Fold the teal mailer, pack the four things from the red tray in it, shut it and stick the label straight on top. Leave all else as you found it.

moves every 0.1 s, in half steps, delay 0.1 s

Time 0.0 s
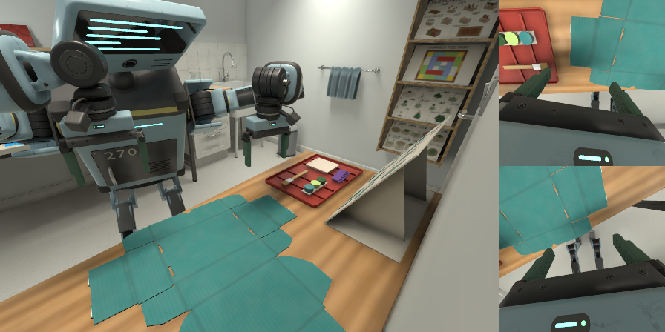C526 R428563358500600499412500453110e355521335 L510576404500600500411500454110e535535475

hold
R500496500 L500496500
R500486500e506510495 L500486500e503506496
R500472500e510510493 L500472500e503504494
R500462500499500498500e511500494 L500462500e503496492
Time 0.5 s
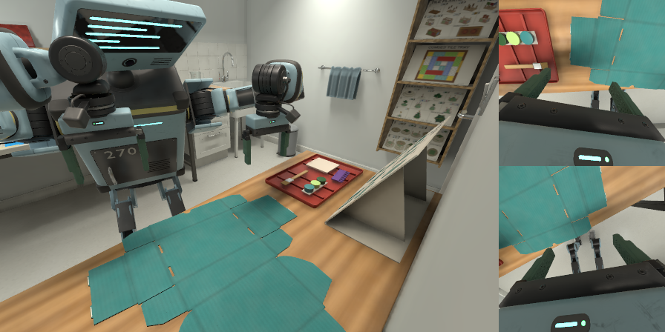C526 R428559358500600499412500453110e356522334 L510573404500600500411500454110e536535475

R500452500e509486500 L500452500499500498500e502486490
R500450500e508480503 L500452500e501480493
R500460500e508480503 L500460500e500480496
R500462500498500501500e506476503 L500462500e498476496
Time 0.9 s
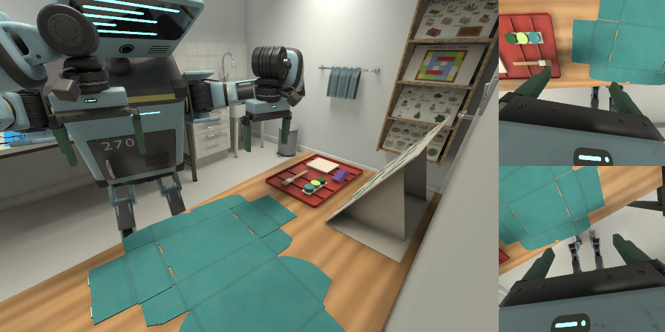C526 R428550358501600499412500453110e357520334 L510564404500600500411500454110e536533473

R500466500e504474503 L500466500e499476498
R499460503e502470504 L498460501e498472496
R501454502e501464506 L500454500e497466499
R500458500e501468506 L500458500e496468500
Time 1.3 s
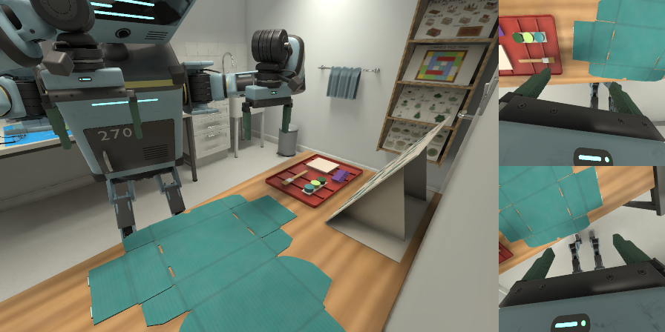C526 R428540358501600498412500453110e358512336 L510554404500600500411500454110e535525472

R500460500e499468507 L500460500e495470498
R500454500499500498500e497462508 L500454500e496466500
R500454500e498460510 L500452500498500501500e494462501
R500456500e499460512 L500456500e494464501
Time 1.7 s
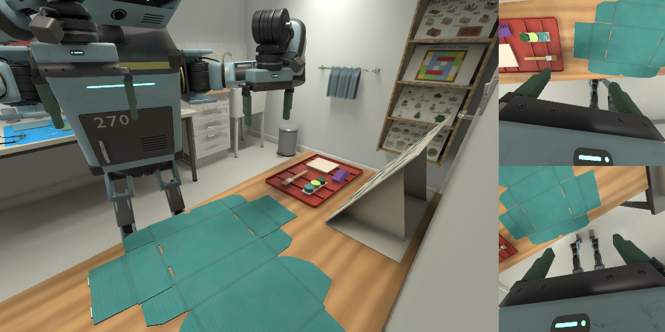C526 R428531358501600498412500453110e358504337 L510544404500600499411500454110e534518472

R501462502e499464512 L500462500e493468499
R500464500e497466513 L500464500e493470499
R500466500e498470514 L500466500e490474498
R499476498501500502500e497472515 L500476500502500499500e489474501
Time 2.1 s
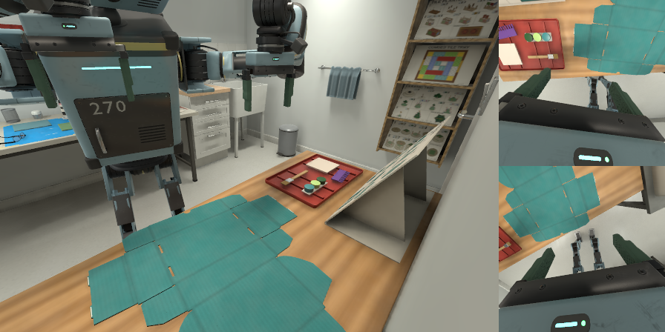C526 R428523358501600498412500453110e358497340 L510537404500600499411499454110e533511472

R501490497e496482513 L500488500503500501500e491484500
R501506497503500501500e500502504 L499504498e494504497
Re504510500
L502500499
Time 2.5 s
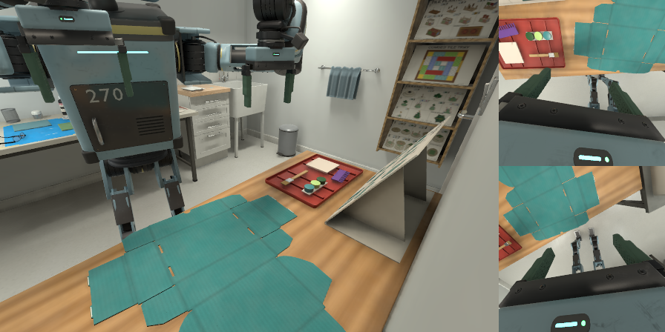C526 R428522358500600500412500453110e357495342 L509536404499600500411500454110e531510472

R500494500
hold
B500500502
B503497513
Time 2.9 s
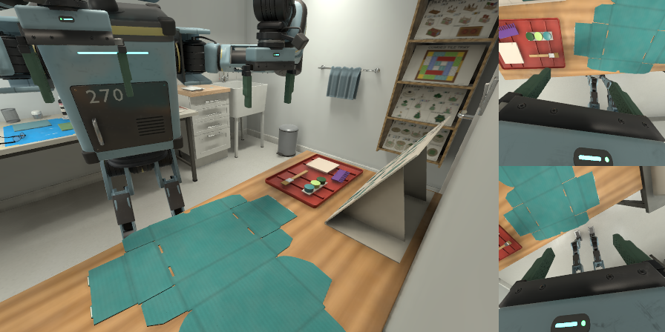C526 R428522358500600499412500453110e357496342 L510536404500600500411500454110e532510472

B507494530
B511490547
B514488558
B516487563
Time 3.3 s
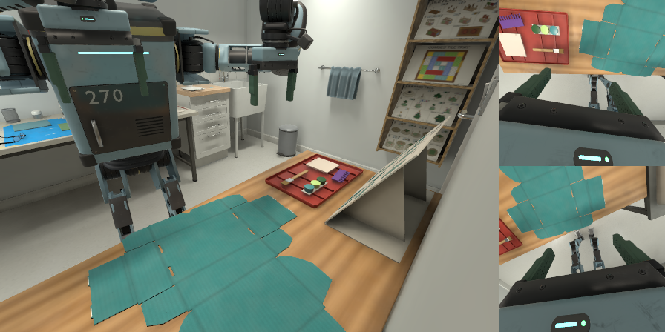C526 R439522358500600499418500442110e371496333 L514536414500600500418500443110e528510484

B515488562
B513489554
B509492539
B505496520
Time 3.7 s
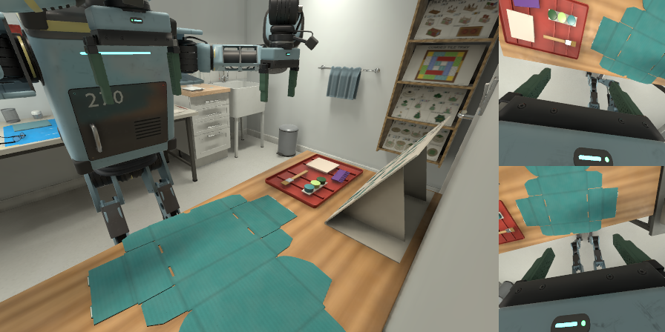C526 R453522360500600500428500430110e390496325 L519536427500600500428500431110e521510499

hold
hold
hold
hold
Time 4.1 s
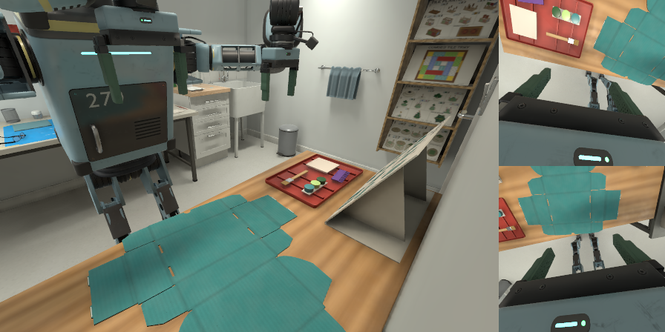C526 R454522360500600499429500430110e391496324 L519536428500600500429500430110e520510500

hold
hold
R501500502 L500500500
R501502506502502499500
R504504512505504497500
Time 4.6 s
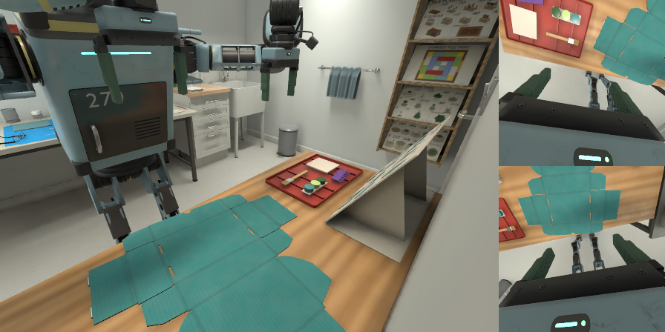C526 R454522360501600500429500430110e391496324 L519536428500600500429500430110e520510499

R506508515510504497500
R506510520512506496500e496504497
R507510526515508494500e494502497
R508508532518510495500e494506497
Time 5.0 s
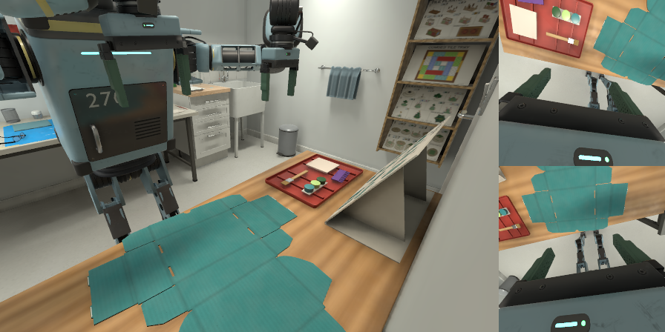C526 R455524364503600507426507433110e391497324 L519536428500600500429500430110e520510500

R509510538522512495500e495512496
R510510545525514496500e495512496
R510510549529518496500e495516494
R510506554532520497500e493516495
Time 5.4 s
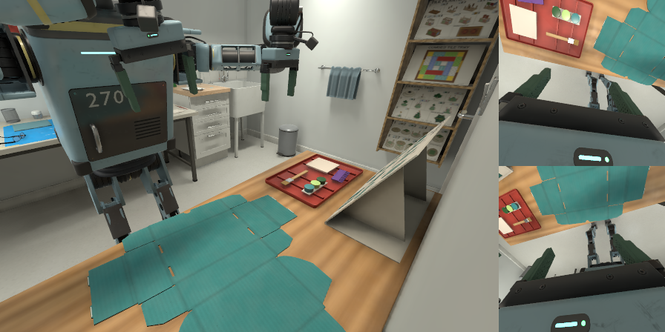C526 R457526373508597523421520443110e390500323 L519536428500600500429500430110e520510500

R509506556535522498500e492518493
R511498560538524499500e492516493
R510498562542526503500e492522493
R508488563546526506500e490520494
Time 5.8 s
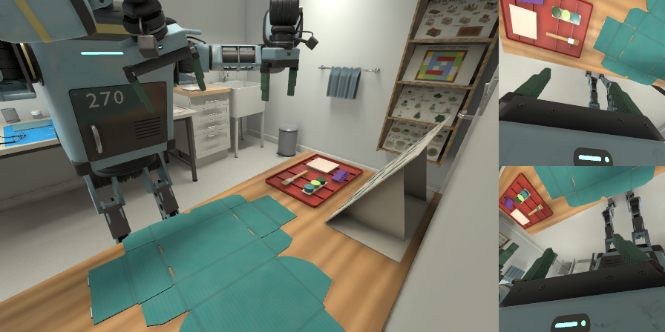C526 R459527385515588545413533464110e388504322 L519536428499600500429500430110e520511499

R508482563549528508500e488522495
R510478562551532512500e487526493
R509472561553534515500e487526493
R510468554557534520500e487528493
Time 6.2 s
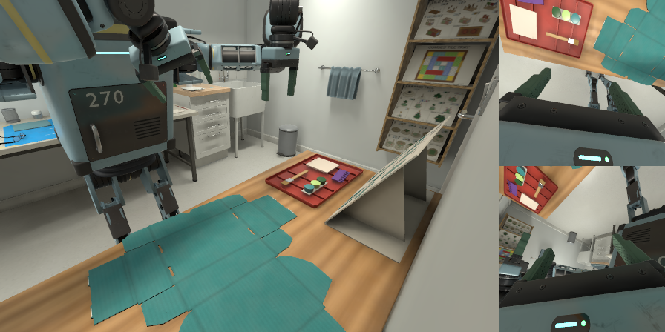C526 R461523399522568570406533497110e386508320 L519536428500600500429500430110e520510500

R511458548562534524500e486526494
R514454540564534528500e486528494
R516452530564534532500e484528495
R519454519566534536500e484530495
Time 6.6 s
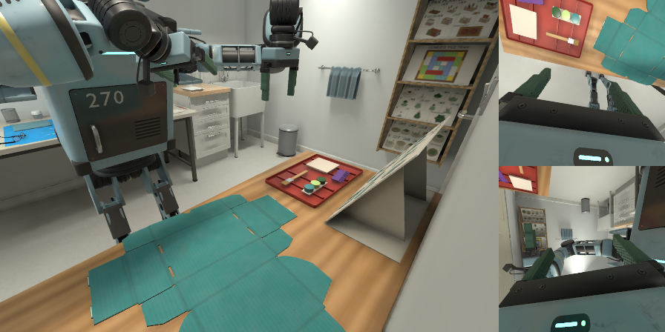C526 R464514408532537587406507532110e383514319 L519536428500600500429500430110e520510499

R522452509569536538500e482530496
R525458496571534542500e482532496
R528460484572532544500
R530468471574532547500
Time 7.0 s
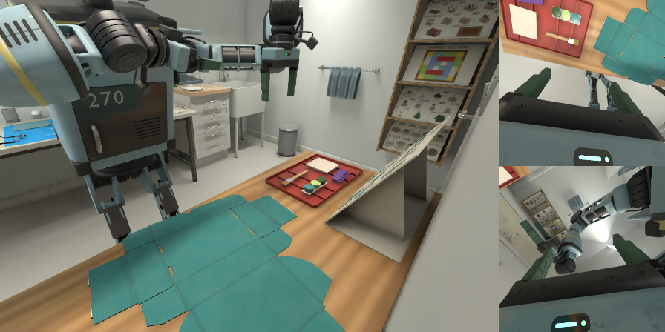C526 R469504410549504587421459546110e379520318 L519536428500600500429500430110e520510500

R532476461577534548500
R534486449577534548500
R535498437577532548500
R537508427578534547500
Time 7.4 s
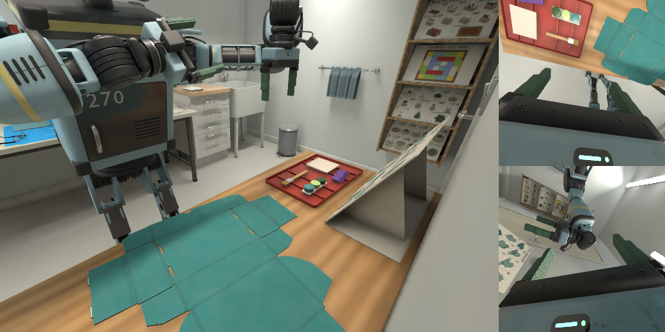C526 R476500400572482567455414525110e375525318 L519536428500600500429500430110e520510500

R535518419580536546500e483528502
R532530409579536545500e485522501
R528540402578538543500e485522501
R525552395577540541500e488522502
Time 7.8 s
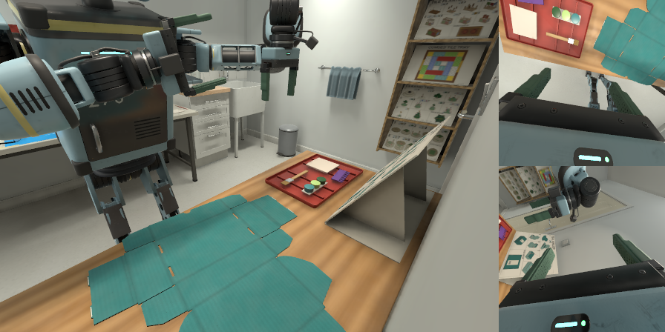C526 R483505382592480534488404476110e371531318 L519536428500600500429500430110e520510499

R517558392577544539500
R508568393574546538500
R497574398571546538500e490516503
R488580403568548537500e492510502
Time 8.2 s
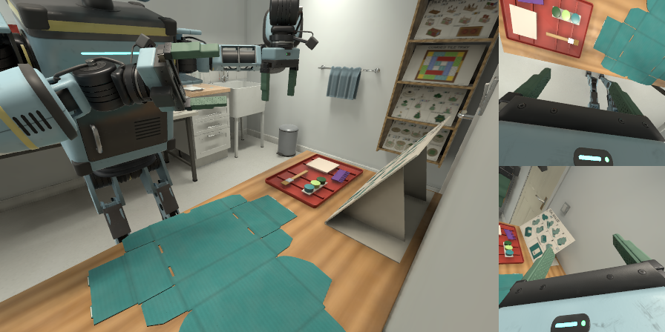C526 R486516362600497500498425433110e370535319 L519536428500600500429500430110e520510499

R478582410566548536500e495512503
R468584420562548533500e496516505
R458582432558548533500e496514505
R451578444553546533500e496512505
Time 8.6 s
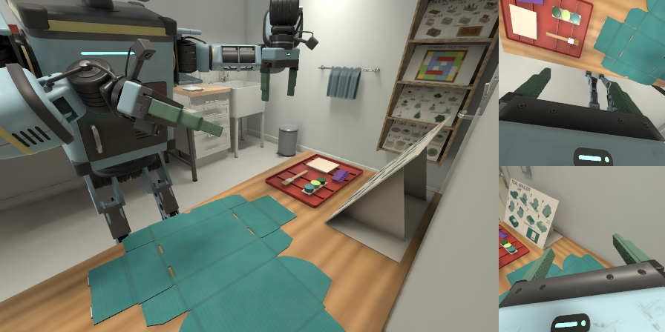C526 R481536341589534471481469407110e367539319 L519536428500600500429500430110e520510499

R446574456550544531500e497512504
R440572466545542531500
R438562476541540531500
R440552484535538529500
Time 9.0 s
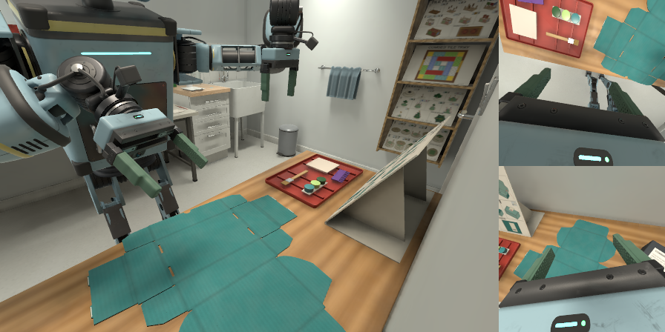C526 R469552332567565464455496411110e366541320 L519536428500600500429500430110e520510499

R441548490533534528500
R442542496530530527500
R443534498524528526500
R447528502521524523500
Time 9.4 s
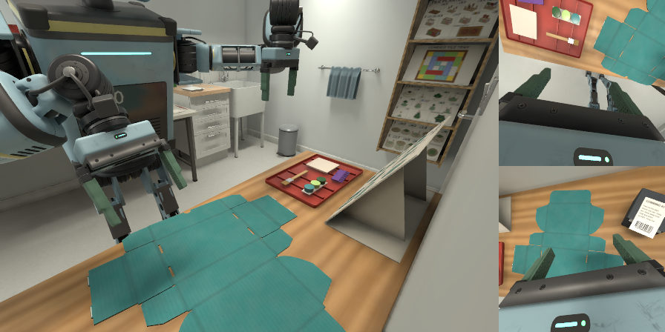C526 R458561330545583467437504423110e365543320 L519536428500600500429500430110e520510499

R453522504518520522500
R459518503516518519500
R463514503513516516500
R468510503510514515500
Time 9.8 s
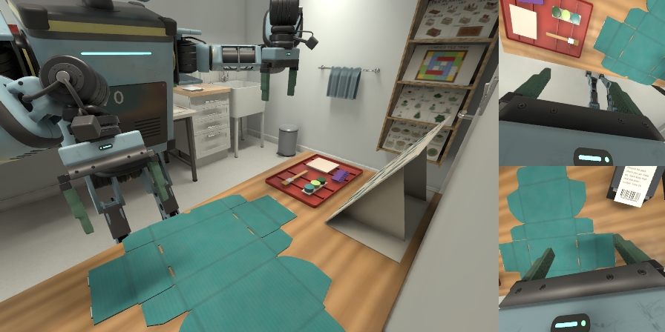C526 R446566331525593475424503435110e364544321 L519536428500600500429500430110e520510499

R475506504508510512500
R484504504506506508500
R489504501504504507500
R494502501
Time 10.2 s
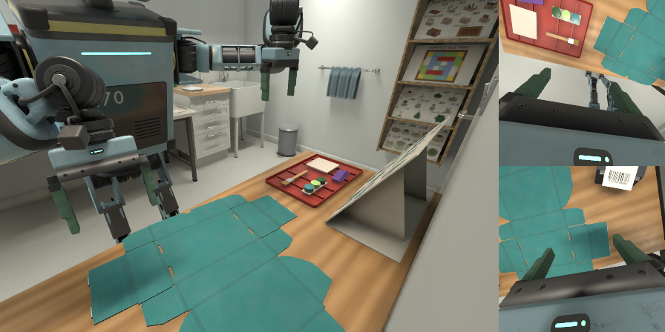C526 R442568331517596478420501440110e364544321 L519536428500600500429500430110e520510499

hold
R500500500
hold
hold
R502518490500500500481e490500498 L506542463496502497480e502500486
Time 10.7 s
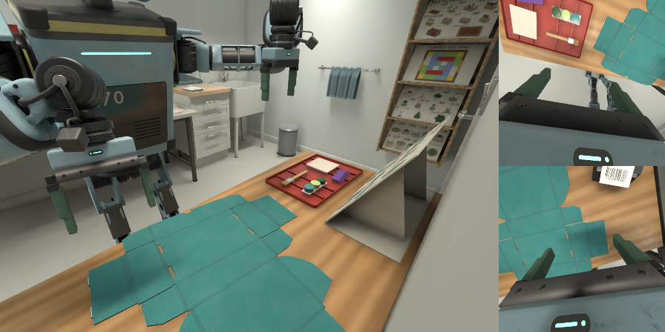C526 R441568331515597479419500441110e364544321 L519536428500600500429500430110e520510499

R502538479502500499462e481494494 L511584425492506493461e504514464
R503548471e480498497 L513602408491508491500
R505544470500500500462 L510602407491508491460
R505544475 L511602409488508490500
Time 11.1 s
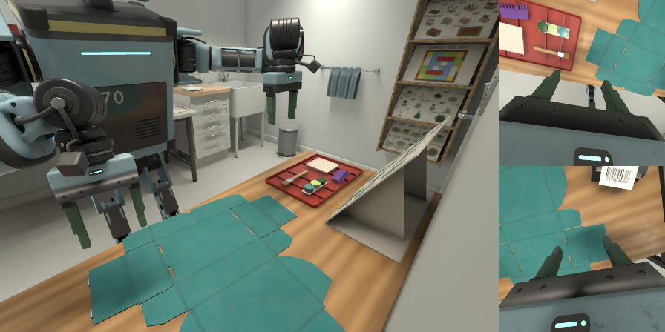C526 R442577326515597479419500441062e361544321 L521555411505600494425500433063e521516490

R503544476500500500471 L511604409488508490469
R504544473 L511602409488506490500
R504546473500500500475 L511602409488508490474
R504550473 L511602409488508490500e484544434
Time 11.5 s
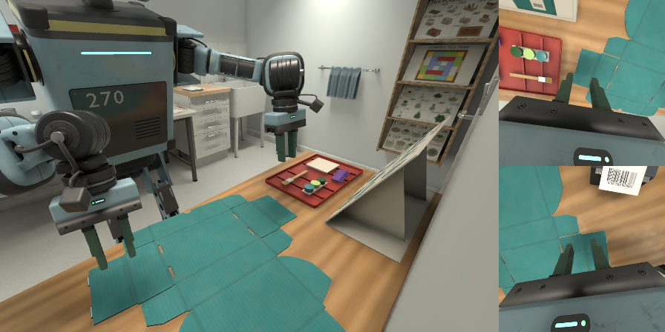C526 R443586320515597479419500441019e359547322 L524577392510599486422499437018e519526476

R503556476501500497481 L511602411491508491482e479542432
R503564480 L509602426492506493500e475546439
R503570485 L505600444492504493500e473546453
R503576494 L501600468
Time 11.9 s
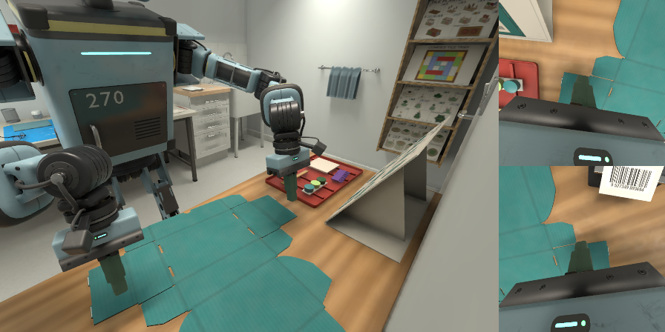C526 R444600316516597480419501441000e358551324 L526599376514597481419500441000e515535463

R502568499 L499588485496502497500
R501542502 L498554496
hold
L500500500
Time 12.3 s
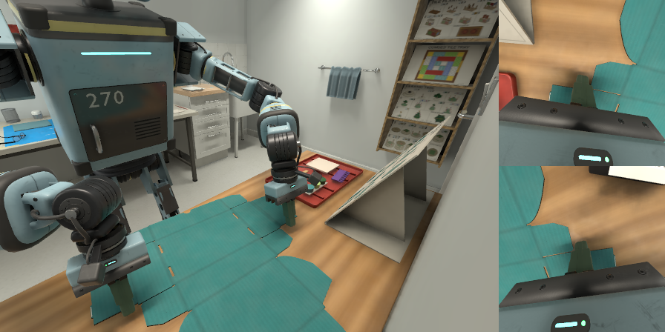C526 R444609316516597480419501441000e358555326 L525610374515597479419500442000e512541461

R498500501
hold
hold
R503506501 L494506501
R504512503 L490512503
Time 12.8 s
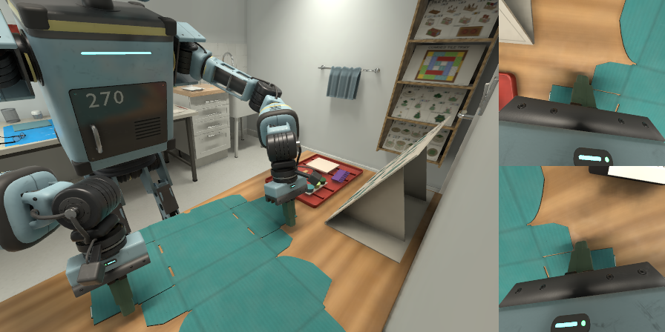C526 R444609316516597479419501441000e357555326 L525611374515597479419500442000e512541461

R504522503 L492522502
R500524500 L498524501
R500518500 L498518501
hold
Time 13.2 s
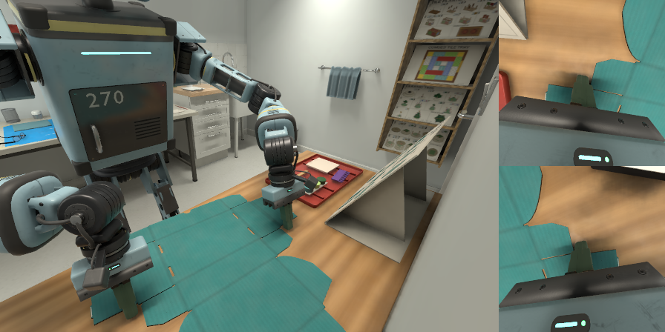C526 R444612316516596479419501441000e358556327 L524614375515596479419500442000e511543461

hold
R497506508 L494506505
R496500513 L487500509
R494500519501496502500 L478500523501496502500
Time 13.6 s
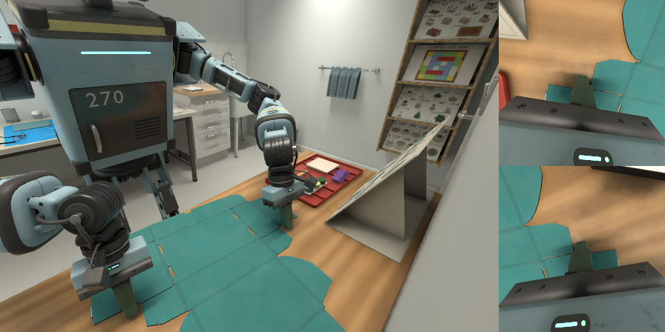C526 R444612316516596479419501441000e358556327 L524614375516596478419500441000e511543461

R493500522501492502500 L470500533501492502500
R492500520500490500500 L467500544501490502500e508498534
R493500517500488500500 L466500547501488502500
R494500514500488500500 L467500549501486502500
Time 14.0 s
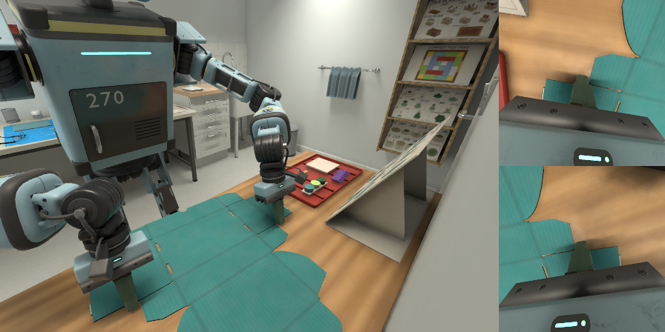C526 R443612320517597480423500437000e356557327 L517614382517596480423500437000e513543470

R494500514502488499500 L466502547500488500500
R494500514502488499500e490492494 L469502541502490499500
R495500512500490500500 L474502533500492500500
L485502519501494502500
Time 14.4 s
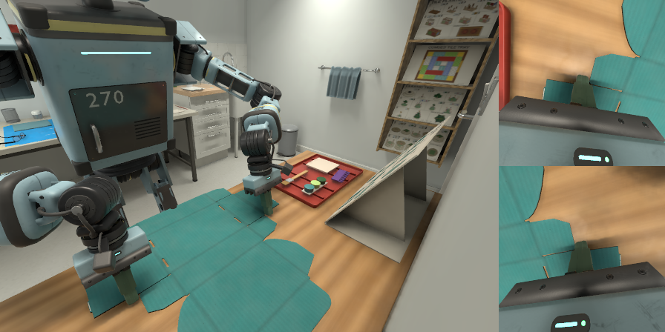C526 R442612323518597482428501431000e354556327 L511614391519596481428500431000e513544476

R500494500 L496494505
R501464502 L512458492500492509500
R499436507501500502500 L521424485498484519500
R495446539505500504500 L520432478497472533500e512470492
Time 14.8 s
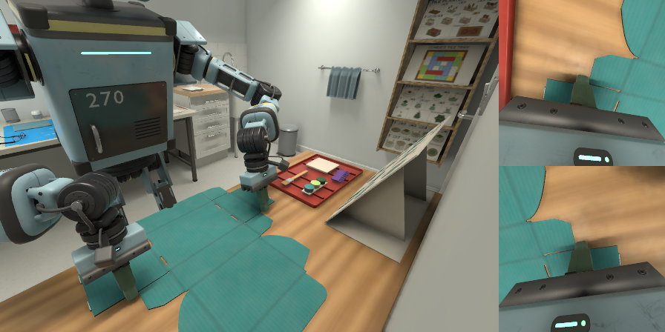C526 R441607324519597482429500429000e354553325 L511608392515597482432497426000e515542477

R487478572508500507500 L514464475495460547500
R485494589508500507500 L510482472494456553500
R486496591506500508500 L510488475495456552500
R485498593506500508500 L510488475495456552500
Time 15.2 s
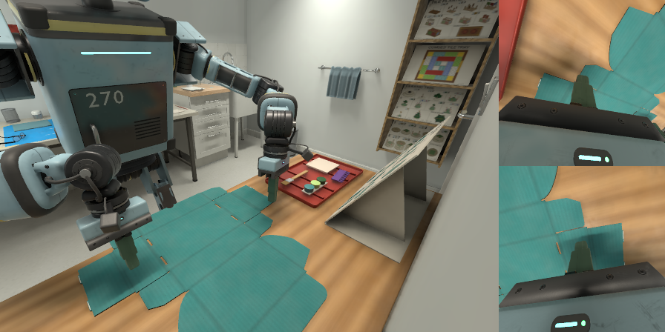C526 R439602339514598487429501429000e357556327 L514600387488597479461476411000e515541475

R487498592508500507500e523518515 L509490478494454553500
R486496591508500507500 L509490478494454553500
R485496589506500508500 L509490478494456550500
R486498591508500507500e533514517 L508490476494456550500
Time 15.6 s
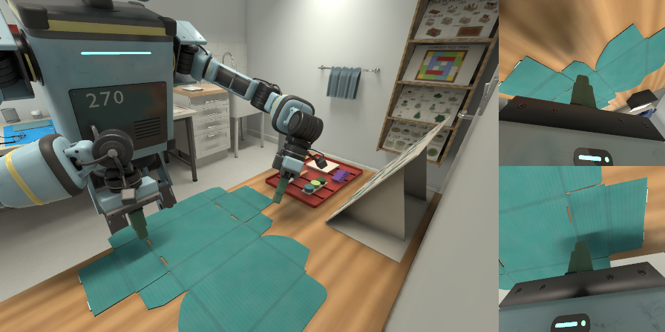C526 R436601359509599492429501429000e362560331 L516597382460585466504465406000e513545473

R486498591508500507500e539500509 L509490478493456551500
R488496590508500507500e547486503 L509490478493456551500
R488498590505500506500e553480502 L510488477494456550500
R486508586506500508500e548496514 L511492474495456552500
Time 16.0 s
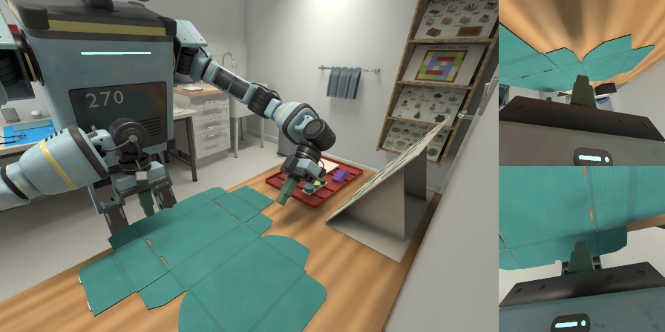C526 R433601378504600497429500429000e372559332 L518595377446565447547471417000e510550472

R487518574508500507500e537506519 L514498475494456550500
R490534550e522504511 L523520479495462543500
R496544522e505504504 L532538483497470533500
R498532505 L521530489497484520500
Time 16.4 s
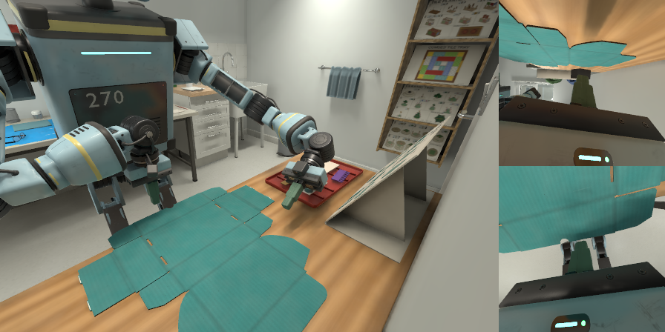C526 R430606392500600500429500429000e377560335 L522597372445544429576490436000e506556469

R500512500
L500500500500498500500
hold
L500502500
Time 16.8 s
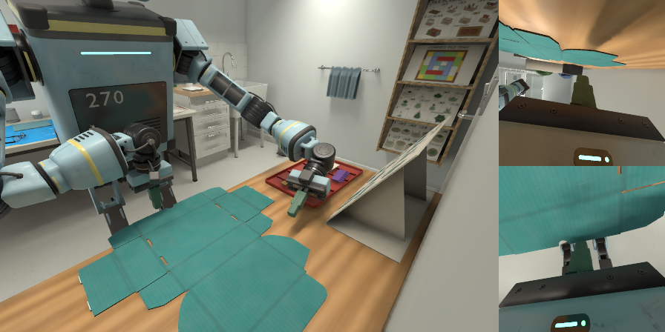C526 R430609392500600500429500429000e377560335 L524599371447540425580494440000e505557468

hold
hold
R501510502 L500500500500502500500
R504520503 L501500497
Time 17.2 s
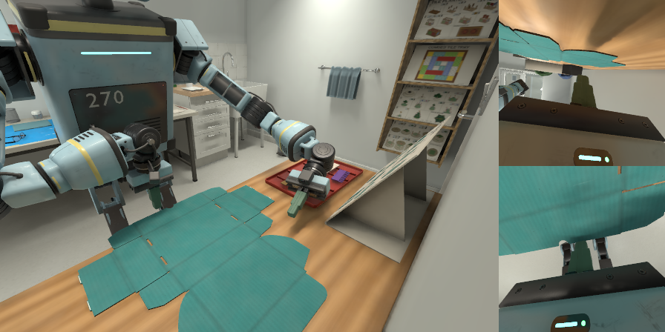C526 R430609392500600500429500429000e377560335 L524600371447540425580494440000e505556468

R503522501
R502520499
R500518500
R501516502
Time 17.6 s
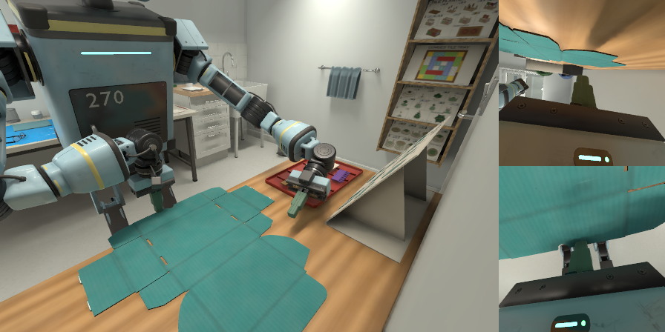C526 R431613392500600500429500429000e376562337 L524600371446540426579494439000e505556467

R501518502
R501518502
R498512501
R498506501
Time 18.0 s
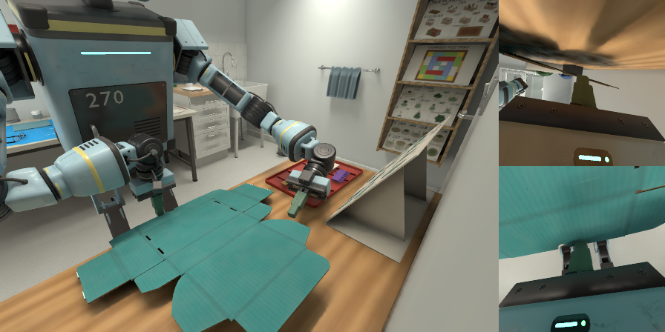C526 R431617392501600500429500429000e376563337 L524600371446540426579494439000e505556467

hold
hold
R500504500
R500506500
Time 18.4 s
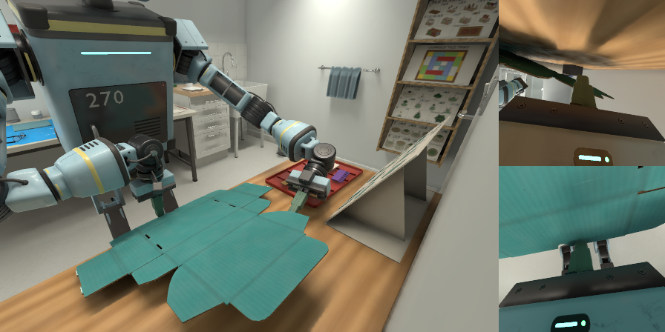C526 R431617392501600500429501429000e375563337 L524600371446540426579494439000e505556467

hold
hold
hold
L479512477
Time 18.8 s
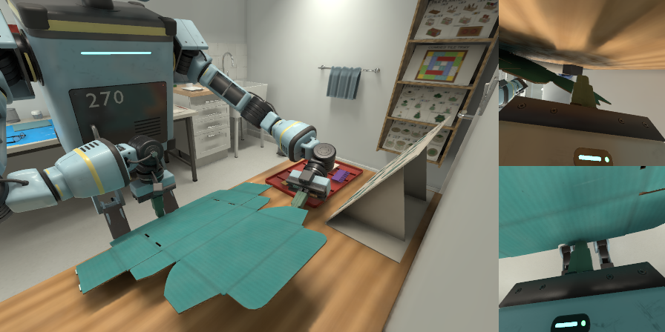C526 R431617392501600500429500429000e375563337 L524600371446540426579494439000e505556467

R500498500 L456524455
R499476498 L445530445500502500500
R501452497500502500510 L452528451
R511442494495500494500 L468516469
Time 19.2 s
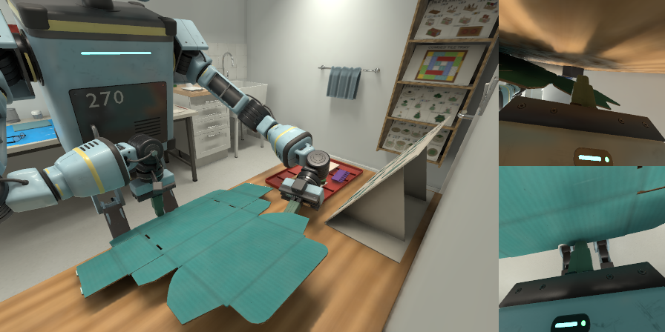C526 R430614392501600500429500429000e376562337 L516604362446540426579494439000e500559459

R522448491487496484526e524474490 L488506490
R539464484479492473500 L500500500
R550480479471488465530
R553488477468488460500
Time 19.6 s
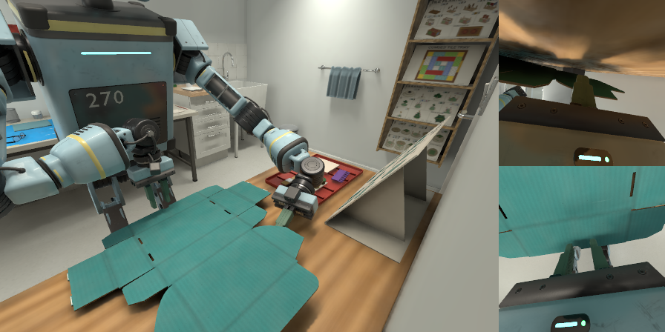C526 R437604389515598489432503427039e381557335 L513606359446540426579494439000e499559458

R555490476467488458530
R555490476467488458500e515488499
R557490475467488458530e515488499 L500500500
R557490475467488458500e512492501
